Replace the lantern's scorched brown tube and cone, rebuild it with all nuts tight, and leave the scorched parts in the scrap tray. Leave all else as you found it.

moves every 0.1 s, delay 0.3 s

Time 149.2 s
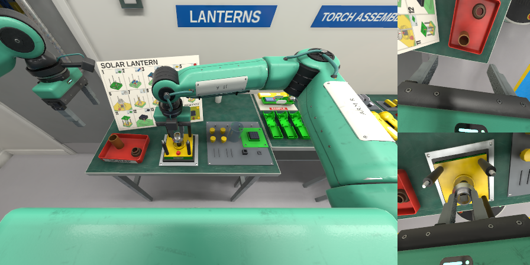C552 R480604323500600500600500501027e572545331 L410577324500600500502500400090e344547265 E500552

hold
hold
hold
R501500499
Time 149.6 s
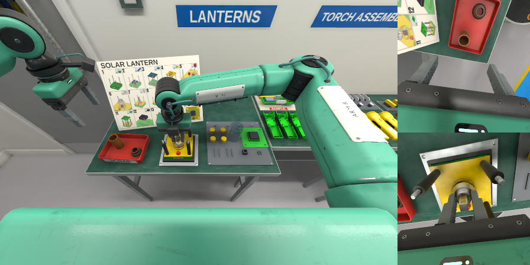C552 R480610322500600500600500501027e572549331 L410577324500600500502500400090e344547265 E500552

R501501499
R501503499
R501504499
R501504499
R501503499
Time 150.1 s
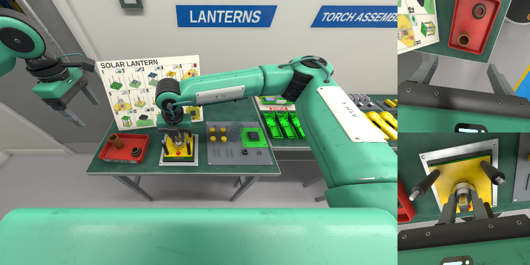C552 R480611322500600500600500501027e572549331 L410577324500600500502500400090e344547265 E500552

R501502499
hold
hold
hold
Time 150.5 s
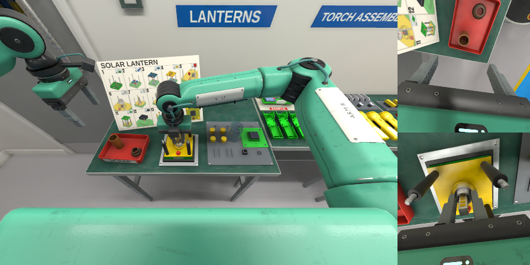C552 R480613322500600500600500501027e572550331 L410577324500600500502500400090e344547265 E500552

R501502499
R501505499500500500513
hold
hold
R500499499
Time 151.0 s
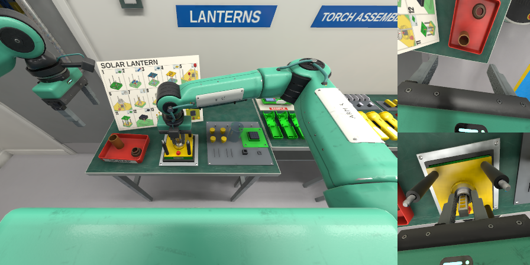C552 R480614322500600500600500501028e572551331 L410577324500600500502500400090e344547265 E500552

hold
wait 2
R501490499
R501479499
R501465499
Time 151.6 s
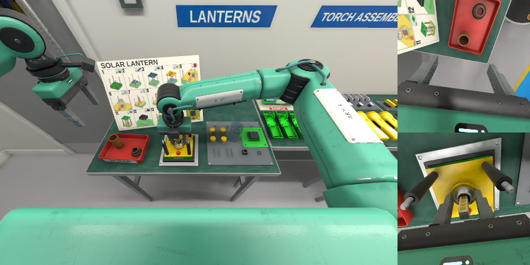C552 R480614322500600500600500501040e572551331 L410577324500600500502500400090e344547265 E500552

R502457499
R502453500
R504456501
R514469507501500500500
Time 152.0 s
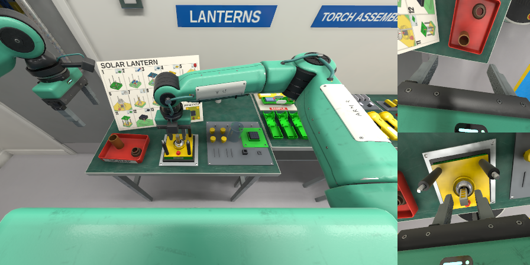C552 R480601322500600501600500501040e573544330 L410577324500600500502500400090e344547265 E500552

R526483514502500500512
R537494522502501500500e535498494
R543499526503501500500e540501492
R545502527503500500500e542504490
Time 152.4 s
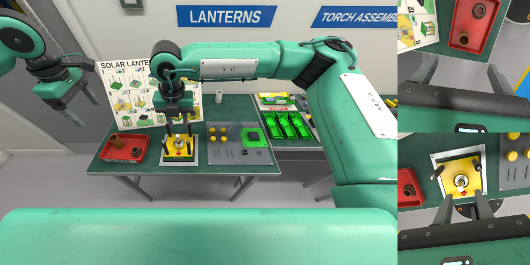C552 R484589325500600501600500501040e575538329 L410577324501600500502500400090e345547265 E500552

R545502526503500500500e541504488
R545502527503500500500
R545501528504501500500
R544503530504501500500
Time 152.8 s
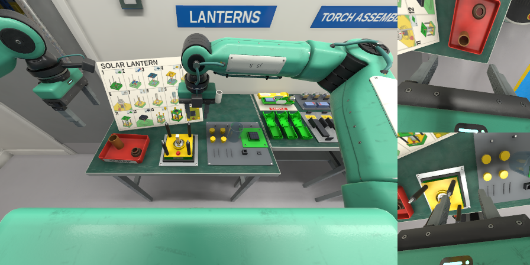C552 R501589336500600505600500501052e592538326 L410577324500600500502500400090e344547265 E500552

R541504533503500500500
R534507538502500500500
R527510543
R517513546502500499500
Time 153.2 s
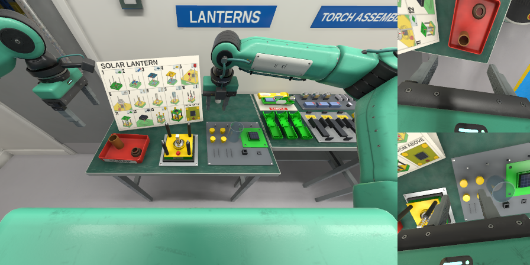C552 R522590351499599510600501500052e611542318 L409577324500600500502500400090e344547265 E500552

R510515548
R504515549e481507511
R501515549e476507513
R500516549e471509515
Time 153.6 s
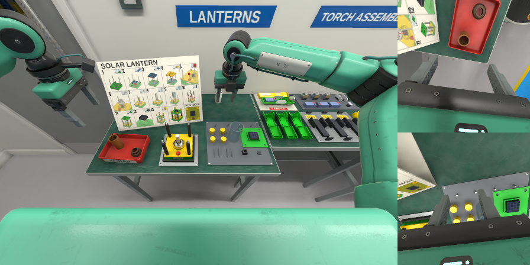C552 R529595368500599512600500500052e613545318 L409577324500600500502500400090e344547265 E500552

R500516548e470510514
R499515546
R499513542
R499510532
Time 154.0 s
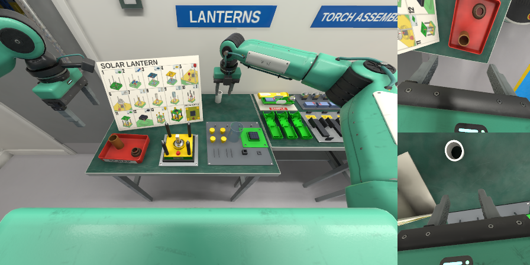C552 R530602389500599511600500500052e604548322 L409577324500600500502500400090e344547264 E500552

R499506521
R499502510
hold
R500499499
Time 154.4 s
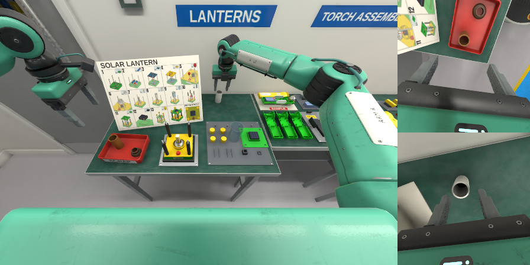C552 R530607405500599512600500500052e592551327 L409577324500600500502500400090e344547264 E500552

hold
R501500499
R499505498
R498511497500501500500
R498517497
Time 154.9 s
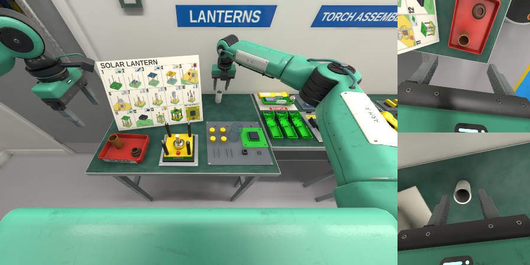C552 R530607407500599512600500500052e590552328 L409577324500600500502500400090e344547264 E500552

R499518498
R500516499
R501513499
R501507498
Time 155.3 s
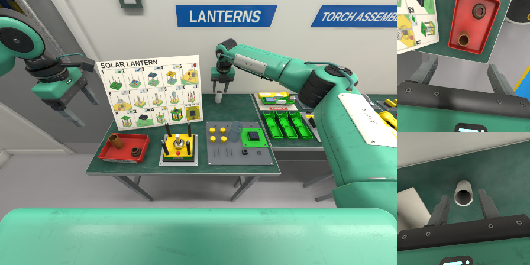C552 R529613406500599512600500499052e589555328 L409577324500600500502500400090e344547264 E500552

hold
hold
R501498499500500501478
hold
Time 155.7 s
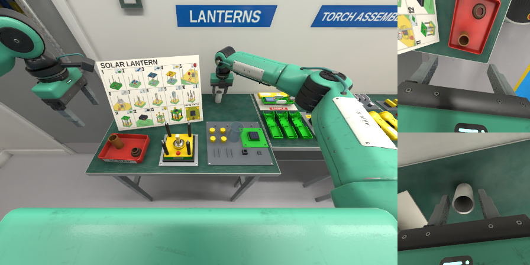C552 R529618406500599512600500499052e589557328 L409577324500600500502500400090e344547264 E500552

hold
hold
hold
R500499499500500500494
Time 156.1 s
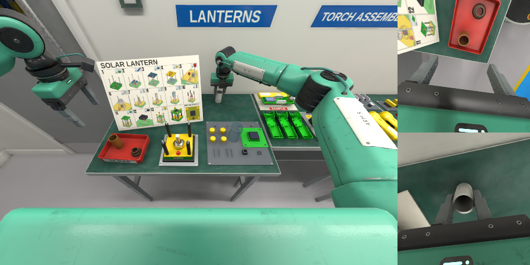C552 R529617406500599512600501499035e590557328 L409577324500600500502500400090e344547264 E500552

hold
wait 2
R501489499
R501478497
R501465489
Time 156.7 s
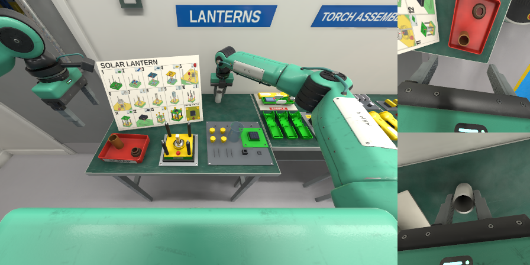C552 R529617406500599512600500499035e589557328 L409577324500600500502500400090e344547264 E500552

R501460478
R502462465
R501470455
R501473450
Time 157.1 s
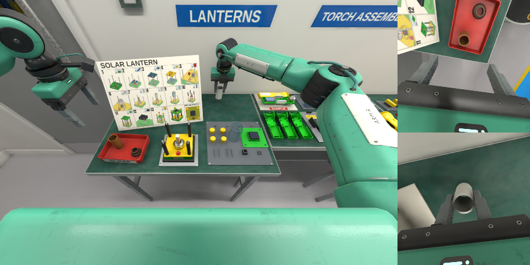C552 R529605402500599512600500499035e593551326 L409577324500600500502500400090e344547264 E500552

R500474450
R500474449
R500474449
R497475449e515486490
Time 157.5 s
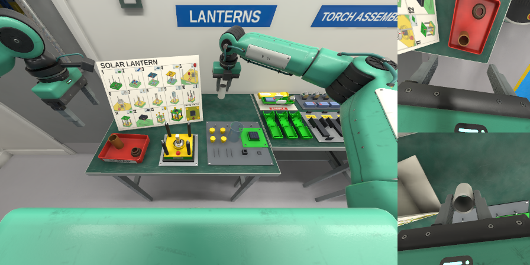C552 R529594385500599513600500499035e603546323 L409577324500600500502500400090e344547264 E500552

R492477450e508484493
R483481452
R473485454
R464491459499499500500
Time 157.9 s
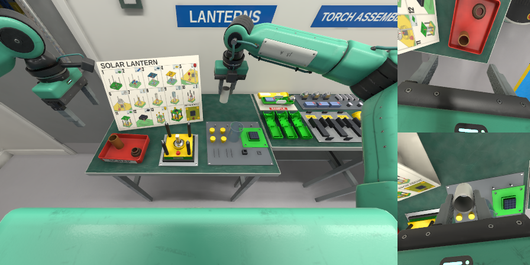C552 R528584364500599513600500499035e611541318 L409577324500600500502500400090e344547265 E500552

R458495464
R455498467
R454499468
R454499469500499500500e458490512
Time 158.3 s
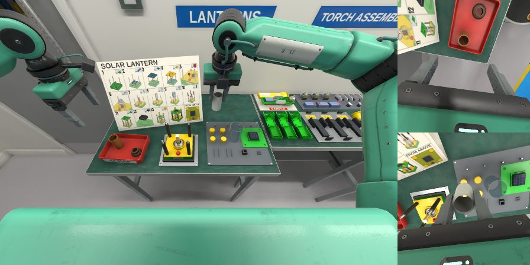C552 R513579344500599512600500500035e604534320 L409577324500600500502500400090e344547265 E500552

R454499470
R456500471500499501500
R460503473
R472515480
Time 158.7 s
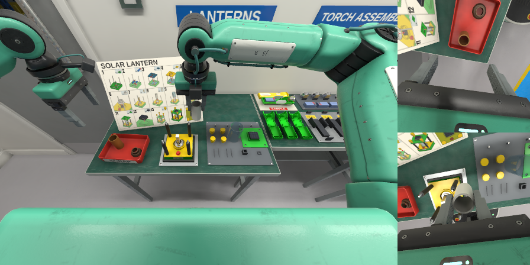C552 R493579331501599512600499501035e586530326 L409577324500600500502500400090e344547265 E500552

R484528488
R495538494
R500540498
R501534499
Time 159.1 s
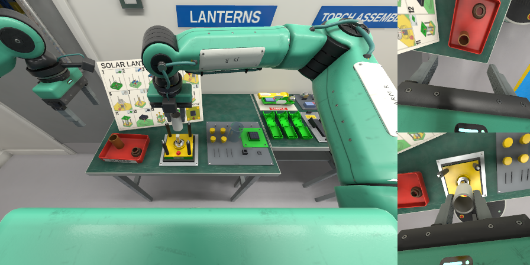C552 R481583323500599512600500501035e574530328 L410577324500600500502500400090e345547265 E500552

R501524499
R501512499
hold
hold
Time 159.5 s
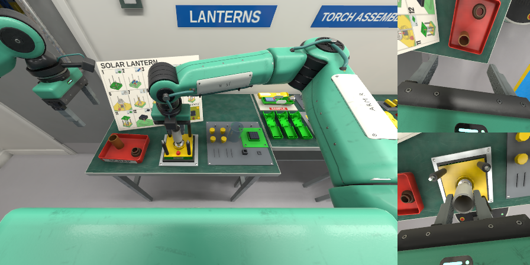C552 R480600323500599512600500501035e572540330 L410577324500600500502500400090e344547265 E500552

hold
R502499499
R502501499
R502503499
R501504499
R501504499
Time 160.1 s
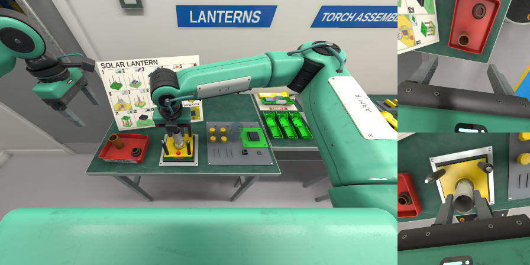C552 R480601323500599512600500501035e572541330 L410577324500600500502500400090e344547265 E500552

R501503499
R501502499
R501500499
hold
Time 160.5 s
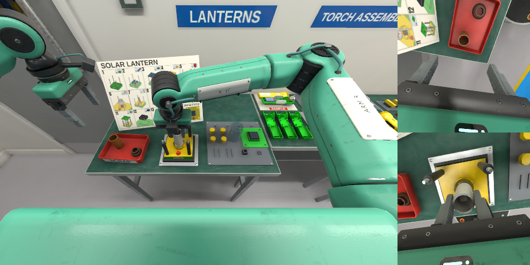C552 R480603323500599512600500501035e572542330 L410577324500600500502500400090e344547265 E500552

hold
R501501499
R501504499
R501505499
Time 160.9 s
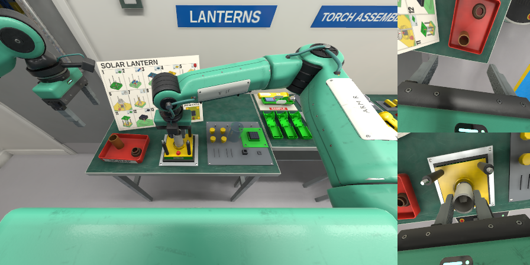C552 R480603323500599512600500501035e572542330 L410577324500600500502500400090e344547265 E500552

R501505499500500500517
hold
hold
hold
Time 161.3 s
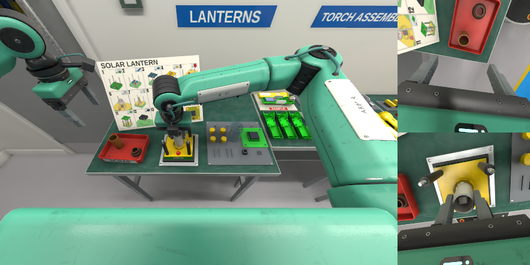C552 R480605323500599512600500501035e572543330 L410577324500600500502500400090e344547265 E500552

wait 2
R501489499
R501477499
R501465500
R503460500e504477496
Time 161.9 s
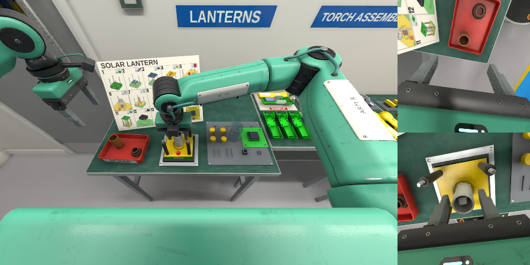C552 R480606323500599512600500501052e572543330 L410577324500600500502500400090e344547265 E500552

R514466502499500500500
R527478505
R541490509498500500500
R550496512498500500500
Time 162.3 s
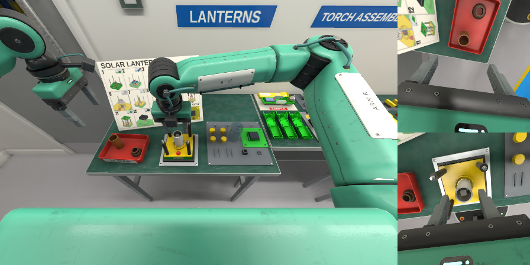C552 R481593323500599512600500501052e573536329 L410577324500600500502500400090e344547265 E500552

R554499512497500500500
R554500512497500499520
R554500512497500499500e550505480
R554500512497500500500
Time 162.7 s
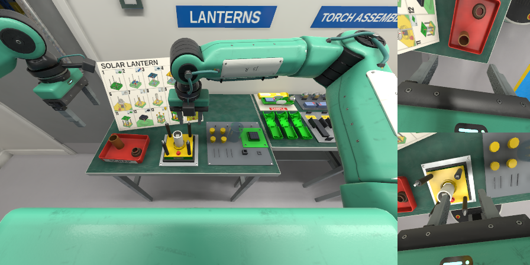C552 R496587327499600510600501501052e589535326 L410577324500600500502500400090e344547265 E500552

R554499512497500500500
R553500512
R547503511498500499500
R539508509498500499500
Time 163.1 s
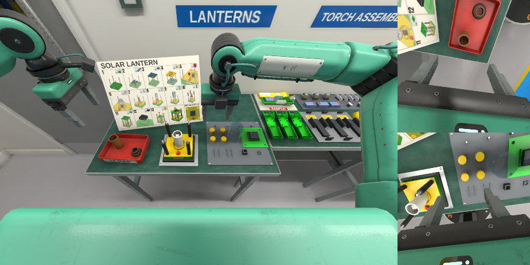C552 R521587333499600504600501501072e616539315 L409577324501600500502500400090e344547265 E500552

R524520505498500499500
R511532501
R503532499499500500500e502514500
R501523499e499507501
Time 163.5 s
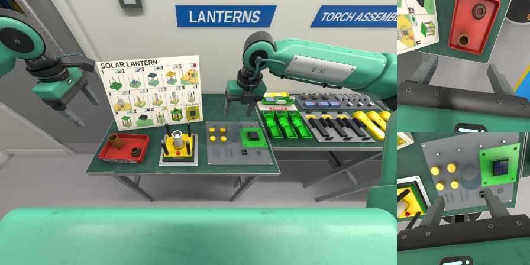C552 R540590338500600501600500501072e628544307 L409577324500600500502500400090e344547265 E500552

R500511499e499504501
hold
hold
hold
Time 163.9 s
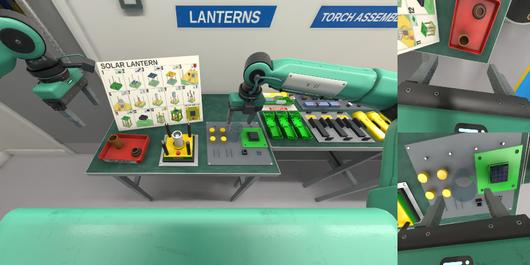C552 R541602338500600500600500501072e629548307 L409577324500600500502500400090e344547265 E500552

R501505500
R501512500
R501517500
R501517499
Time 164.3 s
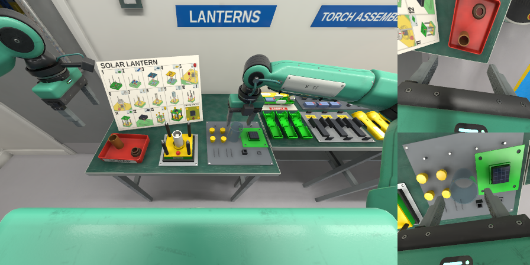C552 R541602338500600500600500501072e629548307 L409577324500600500502500400090e344547265 E500552

R501515499
R501512499
R500506499
R500502499
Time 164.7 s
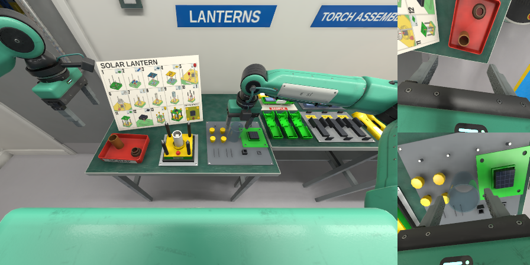C552 R541610338500600500600500501072e629552307 L409577324500600500502500400090e344547265 E500552

hold
R501499499500500500482
hold
hold
